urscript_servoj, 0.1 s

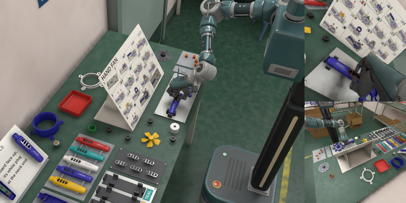R joints 72 13 -115 109 26 -83 113, 426 80 785, 0 0 -100, 100 -1 0, 6, tips 18 32 106, 18 61 108, 7 44 70, -10 41 62, -21 39 56. Torso joints 708. Base. Camera 197 1239 1963, 20 -67 -72, -94 -34 5
servoj([1.2570, 0.2334, -2.0004, 1.9052, 0.4596, -1.4498, 1.9802])
rq_move(240)
set_thumb([0.018, 0.032, 0.106])
set_index([0.018, 0.061, 0.108])
set_middle([0.007, 0.044, 0.070])
set_ring([-0.010, 0.041, 0.062])
set_little([-0.021, 0.039, 0.056])
set_torso([0.708])
set_base([0.000, 0.000, 0.0000])

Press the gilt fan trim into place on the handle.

servoj([1.2589, 0.2350, -1.9993, 1.9077, 0.4604, -1.4502, 1.9794])
rq_move(255)
set_thumb([0.018, 0.035, 0.105])
set_index([0.019, 0.056, 0.106])
set_middle([0.007, 0.044, 0.067])
set_ring([-0.010, 0.041, 0.059])
set_little([-0.021, 0.039, 0.055])
